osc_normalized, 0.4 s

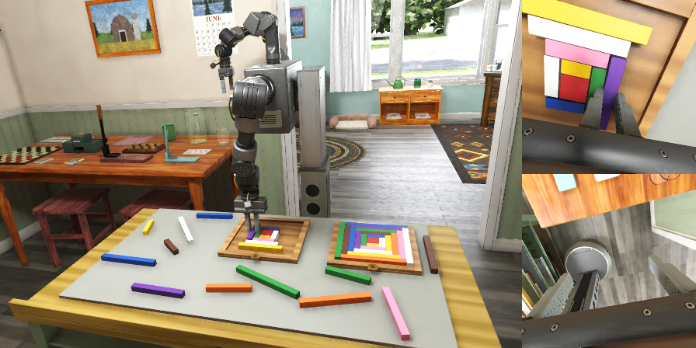R 414 -349 438, 0 0 -100, 0 -100 0, 110. L 40 509 53, 0 0 -100, 100 0 0, 18. Base. Camera -364 1639 711, 28 -89 -35, -96 -27 -8

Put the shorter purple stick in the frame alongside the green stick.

[0.000, 0.000, 0.000, 0.000, 0.000, 0.000, -1.00, -0.001, 0.000, -0.007, 0.000, 0.000, 0.000, 0.49, 0.000, 0.000, 0.000]
